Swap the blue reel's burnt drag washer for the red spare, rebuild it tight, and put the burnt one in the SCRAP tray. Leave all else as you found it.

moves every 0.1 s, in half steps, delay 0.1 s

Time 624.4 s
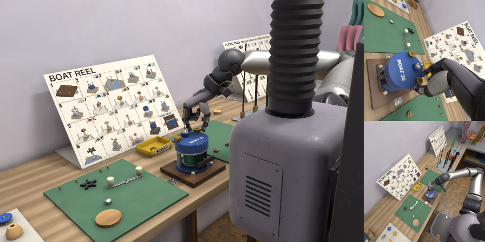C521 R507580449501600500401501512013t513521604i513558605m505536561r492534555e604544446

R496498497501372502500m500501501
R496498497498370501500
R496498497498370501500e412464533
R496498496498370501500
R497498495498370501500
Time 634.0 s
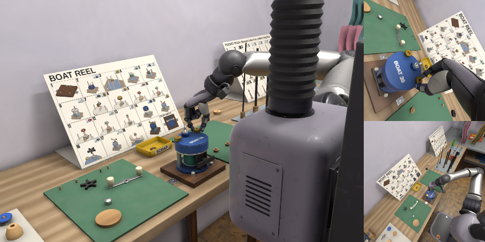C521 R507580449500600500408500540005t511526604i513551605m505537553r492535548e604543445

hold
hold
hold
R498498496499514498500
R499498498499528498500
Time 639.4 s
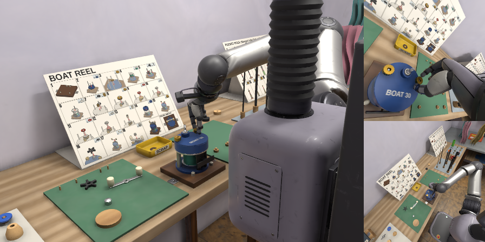C521 R507581449501600500464500593012t513522604i513557605m506536560r491534554e587523446

R497498499501392502500m500500502
R497498499501398502500
R498498501501428502500
R498498501
hold
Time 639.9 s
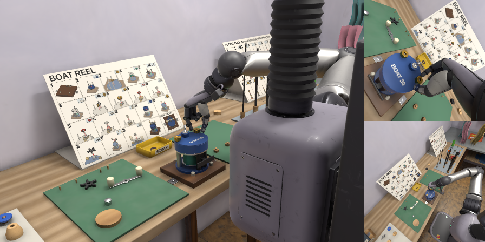C521 R507580449500600500412500548012t513522604i513557605m506536562r492534555e603542446

hold
hold
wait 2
Rt500504500i500496500
R498500496
Ri500495500
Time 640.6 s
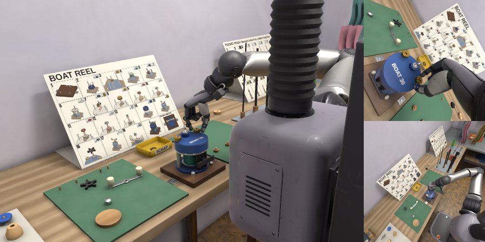C521 R507580449500600500411500546010t513523604i513556605m506536563r492534555e603542446

Rt500504500i500495500
Rt500499500i500497500
Rt500504499i500495498m500500499
Rt501510497i502490496m500500498r500500498
R499500498500502500500t501514496i502487495m500500497
R499498498500516500500r500500497
R499498498500534500500t501513496m500500497
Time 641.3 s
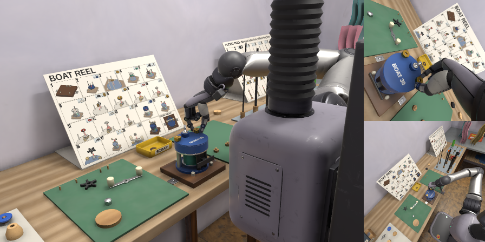C521 R507581449500600500412500547005t513526604i513551605m506536560r492534554e603542446

R499498498502546499500m500500497r500500498
R499498498502548499500r500500498
R499498498502534499500m500500497r500500498
R500498500500518500500
Rt504513496m500500497r500500498
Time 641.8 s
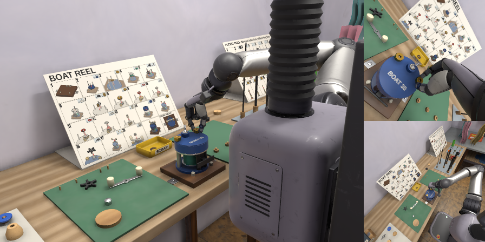C521 R507581449500600500429500570005t511527604i513551605m506537556r492534551e599536446

hold
hold
R499498498500512500500m500501498r499501498
R499500498500524500500
R499500498500532500500e475476504
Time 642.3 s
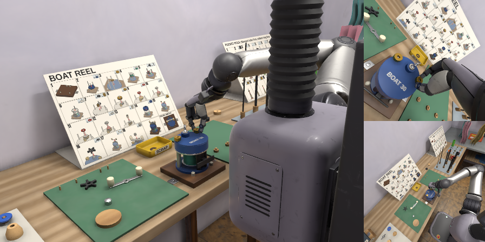C521 R507581449500600500432500574005t511527604i513551605m506537553r492534548e599535446

R499498498502532499500
R499498498500522500500t504513496r500501499
R499498498500512500500
hold
hold
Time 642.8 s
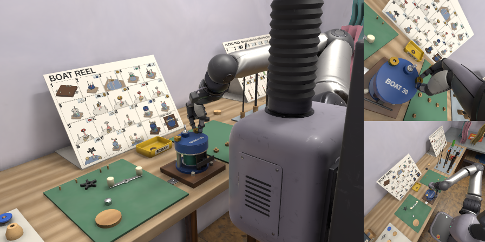C521 R507581449500600500446500584005t511527604i513551605m506538553r491535547e594530447

hold
R499500498500512500500
R499500498500526500500
R499498498500534500500
R499498498502534499500t506513496r500501500
R499498498502524499500
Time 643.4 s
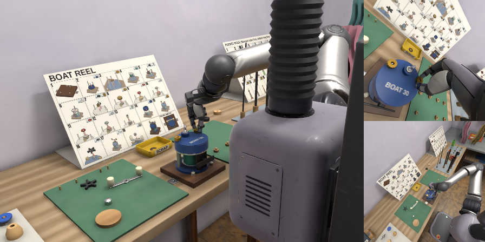C521 R507581449500600500456500590005t511527604i513551605m506538553r491536547e591527447

hold
hold
R499498498500502500500
hold
hold
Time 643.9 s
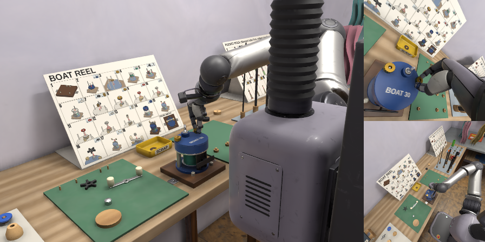C521 R507581449500600501466499594006t512526604i513551605m506538553r491536547e588524446

R499500498500514500500
R499500498500526500500
R499498498500534500500
R499498498500534500500
R499498498500524500500
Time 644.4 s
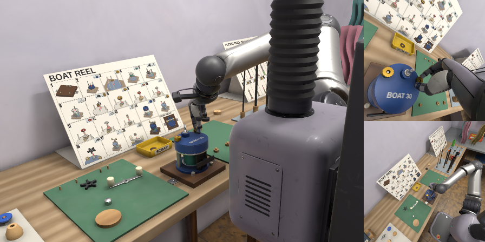C521 R507581449500600500480500598006t512526604i513551605m506538553r491536547e585521446

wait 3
Rt503510497i501491497
Rt501503499i500497499
Rt500499500i500501500
Rt500498500i500502500
Rt501497500i500503500
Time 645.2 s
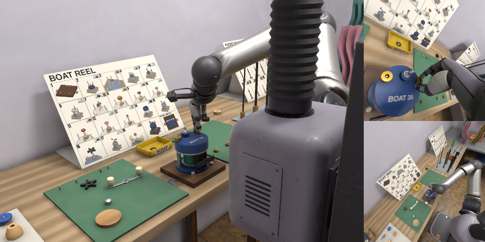C521 R507580449500600500488500599008t512525604i513553605m506538553r491536547e582519445

hold
R499500498
Rt500499500i500501500m500499504r500499503
R499500498500494500500i500501500m500500505r500499504e506510504
R499500498500464500500i500502500m500500505r500499504e538534508
R499498498500426500500m499500505r500499505
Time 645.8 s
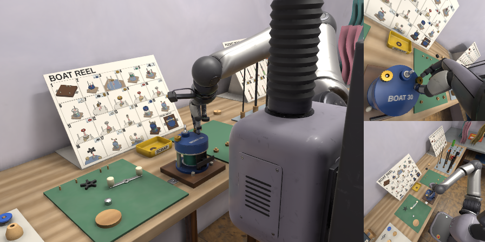C521 R507581449500600500486500599012t513522604i513556605m506537556r491535550e582519446

R500498500500400500500m499500504r500499504
R500498500500390500500m500499503r500499504
R497498499500388500500m500500502
R495498498500386500500m500500502
R497500499501386502500
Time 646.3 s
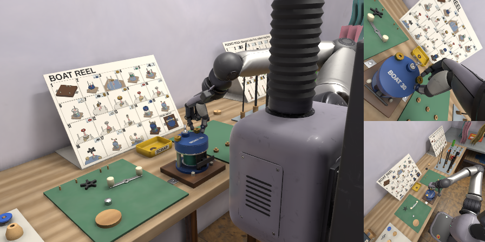C521 R507581449501600499422501563012t513522604i513557605m505536561r491534555e599536446

R497500499501386502500
R497500499501386502500
R497498499501394502500
R497498499501424502500
R497496499
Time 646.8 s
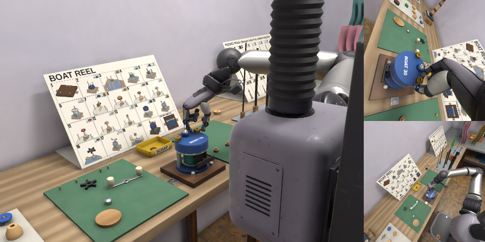C521 R507581449501600500401501485012t513522604i513557605m505536562r491534555e603544446

hold
hold
R499500498
hold
hold
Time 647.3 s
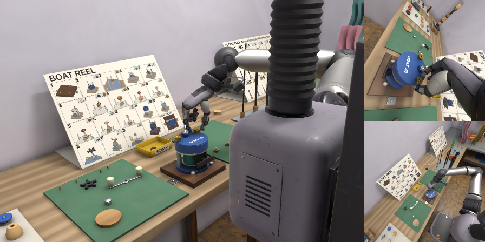C521 R507580449500600500403500475012t513522604i513557605m505536562r491534555e602543447

R499502498
hold
hold
hold
R502498499t500503500i500497500
Rt500504500i500491500
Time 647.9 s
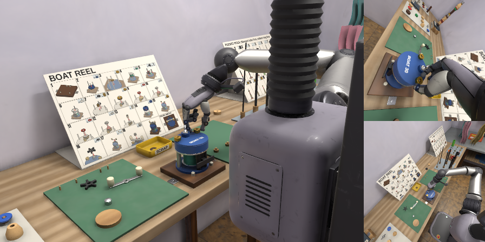C521 R507581449500600500403500475012t513522604i513557605m505536562r491534555e602543447

hold
Rt500503500i500496500
Rt500499500
Rt500504499i501494498m500500499
Rt501510497i502488496m500500497r500500498
R499500498500502500500t501514496i502485495
R499500498500518500500m500500497r500500498
R499498498500534500500m500500497r500500498
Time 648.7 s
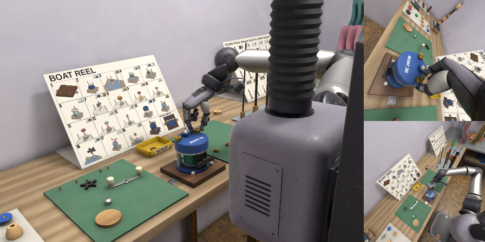C521 R507581449500600500403500475005t513526604i513551605m505537560r491534554e602543447

R500498500500548500500r500500498
R500498500500552500500t503512496m500500497r500500498
R500498500500554500500r500500498
R499498498500550500500
R498498496500536500500m500500498r500501498
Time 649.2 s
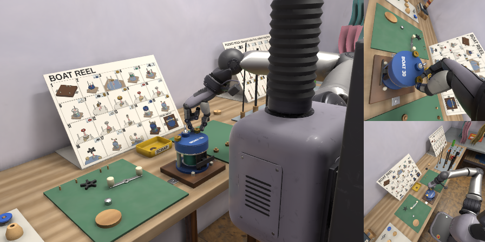C521 R507581449500600500400500507005t511527604i513551605m505537556r491534551e604545445

hold
R500498496502506499500
R501498497t506513496m500501498r500501498
hold
R501498497500502500500
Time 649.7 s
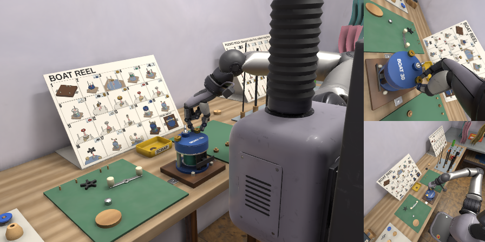C521 R507581449500600500403500523005t510527604i513550605m505537554r491535549e604544445

R501498497500514500500e498504501
R501498497500526500500
R500498496500536500500t507512496
R500498496500536500500
R497500495500526500500
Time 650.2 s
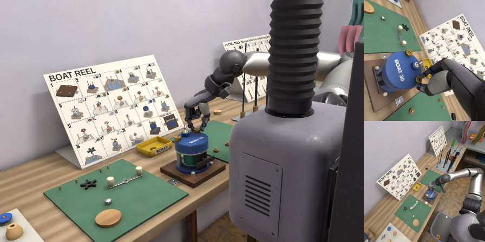C521 R508581450500600500406500535004t511527603i513550605m505538553r491536547e604544445

R497500495
hold
hold
hold
R499498498
R499498498500500500500
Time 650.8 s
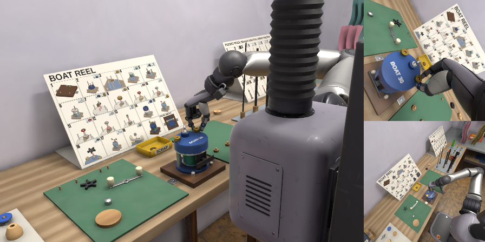C521 R508580450500600500411500546003t511528603i513550605m505538553r491536547e603543445

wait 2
R497500495
hold
Rt502505499i501495498
Rt500499500i500501500
Rt500498500i500502500
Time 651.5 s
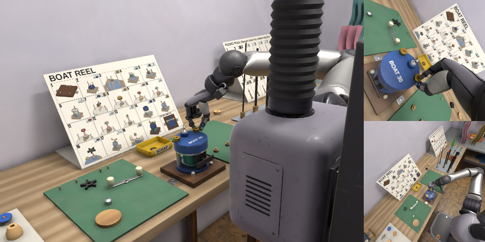C521 R508580450499600500411499546002t513529603i513548605m505538553r491536547e604543445

Rt501497500i500502500
Rt501497500i500503500
hold
Rt501499500
hold
hold
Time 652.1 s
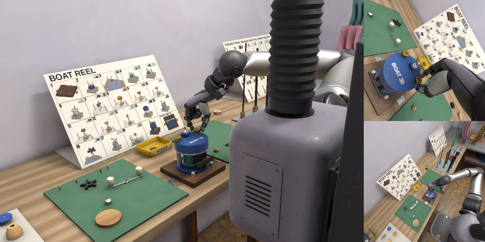C521 R508580450500600500411500546009t513524603i513553605m505538553r491536547e603543445

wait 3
R498486496
R498470496e496498502
R498458496t500501500
R496456496t500500501i500502500m500499503r500499503
R472460489499494498500t500499501i500503500r500499504
R442468482499490498500t499498501m500499506r500499504
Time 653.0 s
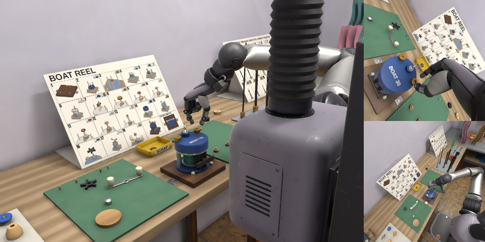C521 R507575449500600500411500546009t513524603i513553605m505538553r491536548e603541446

R410480472502486499500m500500504r500499505
R385492464500484500500t500498500m500500503
R375504460500482500500t500499500i499501500m500500502r500499503
R371512458498482501500m500500502
R371520458501484502500
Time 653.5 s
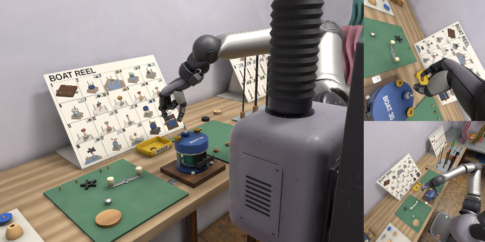C521 R489571443501600500407501537012t513522604i513557605m505537559r491534554e585523447

R373524457501484502500m500500502
R374530458501484502500
R376536459499484503500m500500502e370504492
R377546461499484503500e375520492
R382554461499484503500
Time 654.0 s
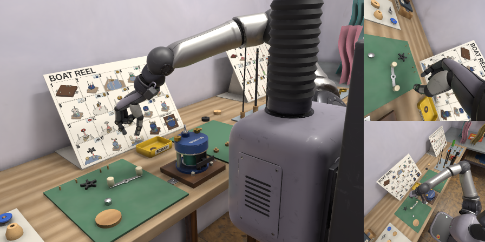C521 R461576434501600500403501525013t513522604i512557605m506536562r491533555e555516446

R393564465501482502500
R409572470501482502500
R431574479501484502500
R453570486501486502500
R471560492501490502500e465540502
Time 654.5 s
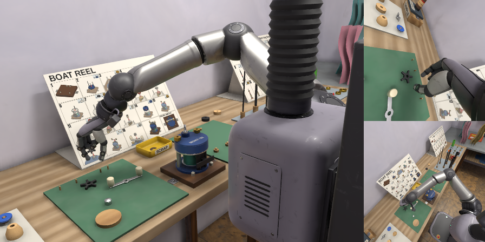C521 R439590427501600500401501512013t513522604i512557605m506536562r491533555e532524442

R487548496
R495530498
hold
hold
R501500497
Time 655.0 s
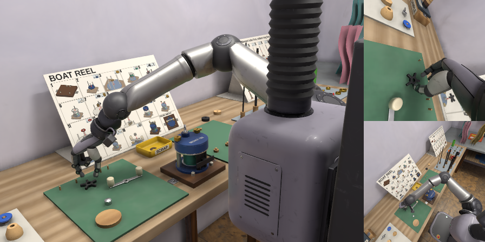C521 R435600426500600500400500508013t513522604i512557605m506536562r491533555e527530442

hold
hold
R498502501
R498504501500502500500
R498512501
R499518498
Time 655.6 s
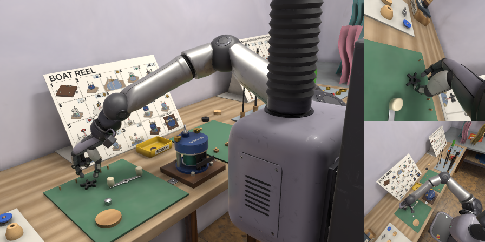C521 R435600426500600500400500508013t513522604i512557605m506536562r491533555e527530442

R501524497
R501522497
R501516497
hold
hold
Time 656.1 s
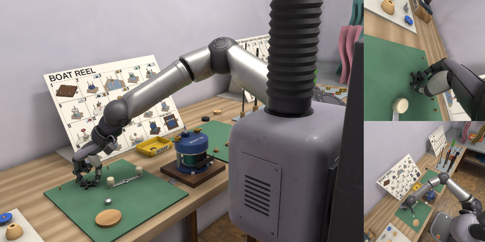C521 R435605426500600500400500509013t513522604i512557605m506536562r491533555e525531442

hold
hold
hold
R502498499
R502496499
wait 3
Rt500503500i500497500
Rt500504500i500496500
Rt500504500
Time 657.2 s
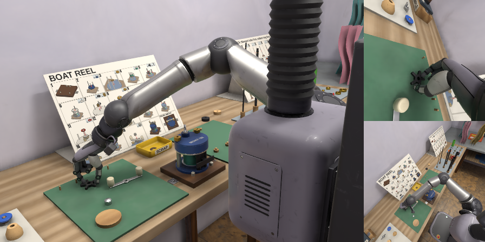C521 R435605426500600500400500509012t513522604i512557605m506536562r491533555e525531442

Rt500504500i501496500
Ri501496500
Rt500502499i500498499
Rt501506498i501494498m500500498r500501499
Rt501507498i501493498m500500497r500500497
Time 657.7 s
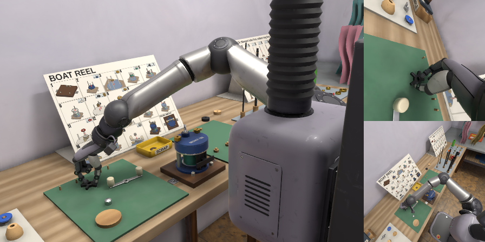C521 R435604426500600500400500509007t513525605i513554605m506537562r491533555e525531442

Rt501508498i501493498
Rm500500497r500500498
Ri501493498m500500497r500500498
Rr500500498
Rm500500497r500500498
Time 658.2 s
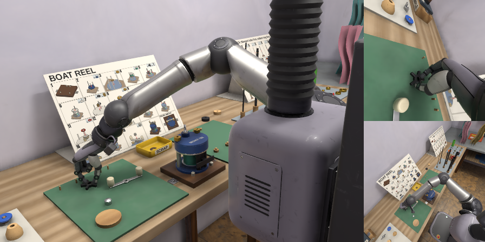C521 R435605426500600500400500509006t513526604i513553605m506537558r491534552e525531442

hold
Rm500500497r500501498
hold
Rt500505499i500495499
Rt500502500i500498500m500500501r500499500
Rt500499500i500501500r500499501
R500500500t500498500i500502500
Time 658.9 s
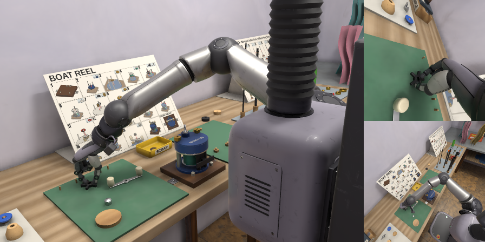C521 R435605426500600500400500509006t513526604i513553605m506537554r491535549e525531442

Rr500500501
Ri500501500
hold
R501500497t500499500m500500501r500500501
R501502497t500498500m500500504r500500503
Ri500501500r500500504
Rm500500504r500500504
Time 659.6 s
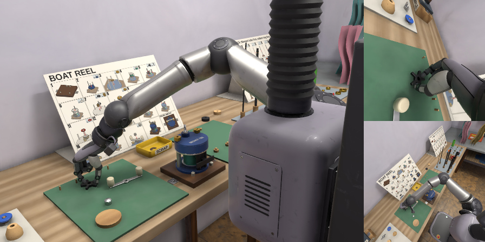C521 R435605426500600500400500509010t513523604i513555605m506537557r491534552e525531442

hold
hold
Rt500505500i500496500m499500503r500500501
hold
hold
Rt500499500i500499500
